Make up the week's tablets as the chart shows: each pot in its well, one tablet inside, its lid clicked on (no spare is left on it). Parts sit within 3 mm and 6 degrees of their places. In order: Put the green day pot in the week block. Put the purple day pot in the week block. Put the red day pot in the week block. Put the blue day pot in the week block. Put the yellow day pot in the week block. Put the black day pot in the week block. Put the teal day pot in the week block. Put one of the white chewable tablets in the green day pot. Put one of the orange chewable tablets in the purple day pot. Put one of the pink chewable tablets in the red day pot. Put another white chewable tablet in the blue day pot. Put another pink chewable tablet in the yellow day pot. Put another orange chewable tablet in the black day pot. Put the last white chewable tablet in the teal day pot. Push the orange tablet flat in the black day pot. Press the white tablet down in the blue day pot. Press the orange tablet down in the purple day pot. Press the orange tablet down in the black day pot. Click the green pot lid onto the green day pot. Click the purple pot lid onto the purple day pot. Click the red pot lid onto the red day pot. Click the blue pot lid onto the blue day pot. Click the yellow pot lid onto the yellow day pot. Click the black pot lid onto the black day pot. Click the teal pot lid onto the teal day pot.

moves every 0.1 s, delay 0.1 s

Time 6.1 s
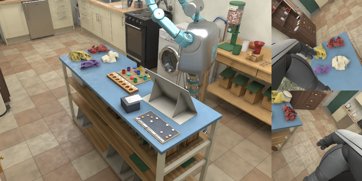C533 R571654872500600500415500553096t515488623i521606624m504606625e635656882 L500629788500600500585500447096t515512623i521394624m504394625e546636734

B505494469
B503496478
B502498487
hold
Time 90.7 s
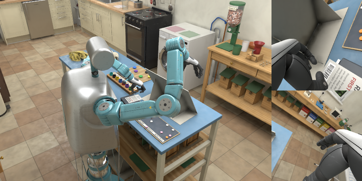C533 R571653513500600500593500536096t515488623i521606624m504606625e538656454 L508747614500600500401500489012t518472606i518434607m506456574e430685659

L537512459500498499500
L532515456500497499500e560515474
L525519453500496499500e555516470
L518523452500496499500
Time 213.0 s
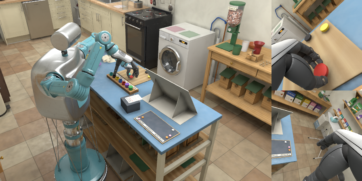C533 R489653523500600500599500486096t515488623i521606624m504606625e432656486 L489763711500600500426500433028t515476624i525432625m506432625e414684728

L487491475500484500500t504467488i497518494m500515494
L486493475500484500500t504466487i497519494
L486494475500484500500t504467488e524499492
L486495475500484501500i497518494
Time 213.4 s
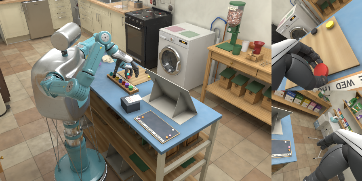C533 R489654523500600500599500486096t515488623i521606624m504606625e432656486 L484759700501600500444501417028t515475624i525432626m506432625e419685727

L487495476500484501500t504468488
L486497476500483501500t504469489i497517495m499514495
L487497478500485500500t504470490
L490498481500488500500m500513495
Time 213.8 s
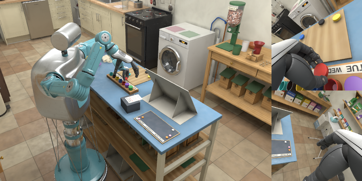C533 R489654523500600500599500486096t515488623i521606624m504606625e432656486 L478757689500600500465500406028t515475624i525433626m506432625e430685722

L493500488500492501500t504471490
L497501495i497516495
hold
hold
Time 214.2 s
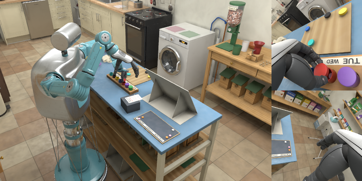C533 R489654523500600500599500486096t515488623i521606624m504606625e432656486 L475756684500600500477500403028t515475624i524432626m507432625e436686719

hold
L501503499
L501507499
L500509499
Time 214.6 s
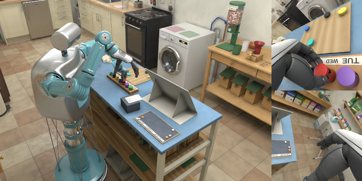C533 R489654523500600500599500486096t515488623i521606624m504606625e432656486 L475757684500600500477500403028t515475624i524432626m507432625e436686719

L500508499
L500508500
L500509500
L500508500
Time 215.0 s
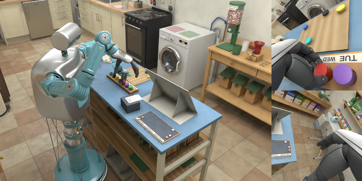C533 R489654523500600500599500486096t515488623i521606624m504606625e432656486 L475761684500600500477500403028t515476624i524432626m507432625e437687718

L499509500
L500510501
L500511501
Lt503469489i498517495m499513495
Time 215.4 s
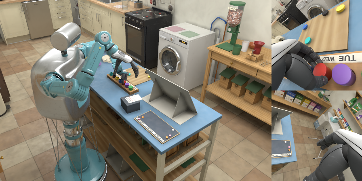C533 R489654522500600500599500486096t515488623i521606624m504606625e432656486 L475761683501600501477501403028t515476624i524433625m507432624e438688718

Lt503468489m499514495
L499510500499500501500t504467487i498518494
Lt504466487i497518494m500515494
L499509501t503474492i498514496m500511496
L499505501t501491498i499505499m500504499
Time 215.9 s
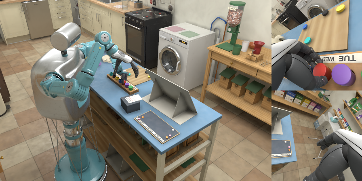C533 R489654522500600500599500486096t515488623i521606624m504606625e432656486 L475761683501600500477500403028t514476624i525433625m506432624e438688718

L499500500t500501500i500499500m500499500
L499500500t500501500i500498500m500499500
L499500500t500501500i500498500m500498500
Lt500502500i500498500m500498500
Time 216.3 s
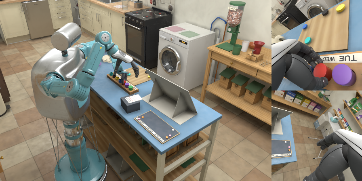C533 R489654523500600500599500486096t515488623i521606624m504606625e432656486 L475761684500600500477500403032t514478624i525431625m506431624e437688718

L500500500t500505500i499493500m500494500
Lt500507500i499492500m500492500
L500498500t501504500i499494500m500495501
L500490501
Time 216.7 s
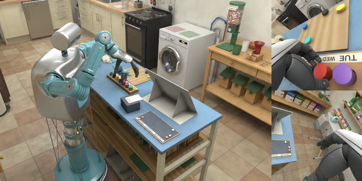C533 R489653523500600500599500486096t515488623i521606624m504606625e432656486 L475761684500600500477500403045t514484624i524424625m506424625e437688718

L502481505500501500500
L505473517500505500500
L508470530500509500500
L512476542500513500500
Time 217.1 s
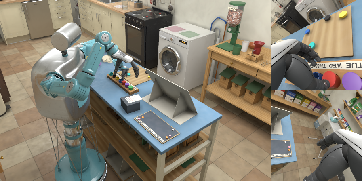C533 R489654523500600500599500486096t515488623i521606624m504606625e432656486 L476752688500600500472500404046t515484624i524423625m506423625e433685721

L514485549500515500500
L515493552500516499500
L515497553501516499500
L515499554501516500500
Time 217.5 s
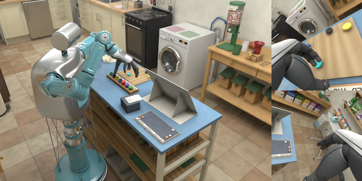C533 R489654523500600500599500486096t515488623i521606624m504606625e432656486 L482746709500600499452499412046t515484624i524423625m506423625e413683728

Re500499500 L515500554500517500500e472503504
L515501553500517499500
L515501553500516499500
L515502553500516499500
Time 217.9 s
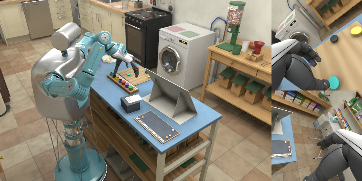C533 R489654523500600500599500486096t515488623i521606624m504606625e432656486 L488746732499600500432499427046t515484624i524423625m506423625e402683730

L515503553500516499500
L515509551500516500500
L515517548500515500500
L513528540500513499500
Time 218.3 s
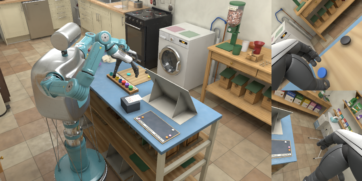C533 R489653523500600500599500486096t515488623i521606624m504606625e432656486 L494749754499600499417499444046t515484624i524423625m506423625e403683730

L510535530501510499500
L505531518501505499500
L503523508
L501512502501500499500
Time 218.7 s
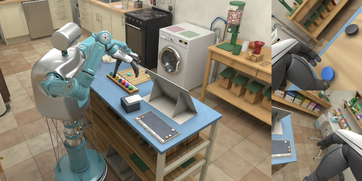C533 R489654523500600500599500486096t515488623i521606624m504606625e432656486 L497761766500600499411499455046t515484624i524423625m506423625e414684728

hold
L500501500
hold
hold
hold
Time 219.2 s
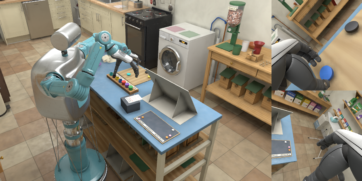C533 R489654523500600500599500486096t515488623i521606624m504606625e432656486 L497763766500600500411500455046t515484624i524423625m506423625e416685728

hold
L500501499
L500501498
hold
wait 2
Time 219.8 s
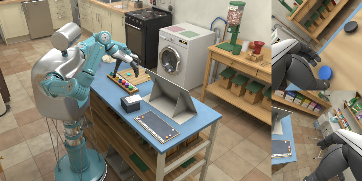C533 R489654523500600500599500486096t515488623i521606624m504606625e432656486 L497763765500600500411500455046t515484624i524423625m506423625e416685728

L500505501
L500510502
L500512501
L500511500t500497501i500503500m500503500
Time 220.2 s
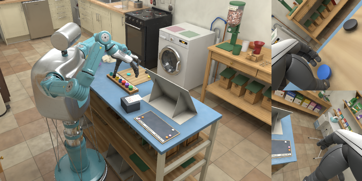C533 R489654523500600500599500486096t515488623i521606624m504606625e432656486 L497766766500600500411500455046t515484624i524423625m506423625e417686727

L500507500t500491501i500509500m500509500
L500504500t500488500i500512500m500512500
Lt500491500i500508500m500507500
Lt501490498i499504499m500504498
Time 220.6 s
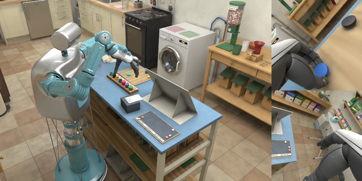C533 R489654523500600500599500486096t515488623i521606624m504606625e432656486 L497769766500600500411500455031t515477625i524431626m506431626e419687727

Lt502476493i498510497m500509496
Lt504465486i498516494m500515493
L500499500i498517494m500516493
L498493496500501500500t504465486i498520494m499519493
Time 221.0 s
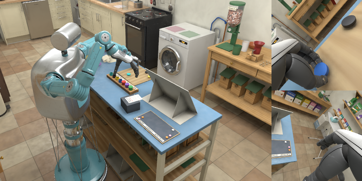C533 R489654523500600500599500486096t515488623i521606624m504606625e432656486 L497769766500600500411500455028t515474624i524431625m506431625e419687727

L495487488499502500500
L488484474499505501500
L483484461500507501500t503466487i497519494m500517493
Re500499500 L480485452500508500500t503469488i497517495m501515494e459498506
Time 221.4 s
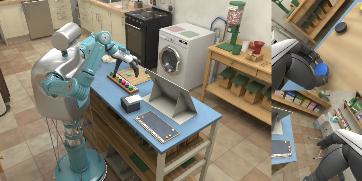C533 R489654523500600500599500486096t515488623i521606624m504606625e432656486 L494764758500600500409500459027t515475624i525432625m505433625e412684729

L478489448500509500500t503470489i497516495m501514494
L478492447499510500500t502472490
L477494447499510500500t502473491i497515496m499513495
L477495447499509500500i497514496
